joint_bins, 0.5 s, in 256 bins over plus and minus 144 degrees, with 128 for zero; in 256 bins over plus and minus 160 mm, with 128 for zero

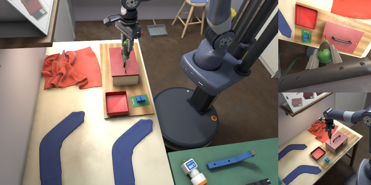R joints 19 28 79 -1 72 -27, 493 -152 282, 1 -1 -100, 13 -99 1, 32. Torso joints 501. Base. Camera 857 418 843, -38 -47 -80, -83 55 8

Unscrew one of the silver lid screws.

128 127 129 128 128 72 2 128 128 128 128
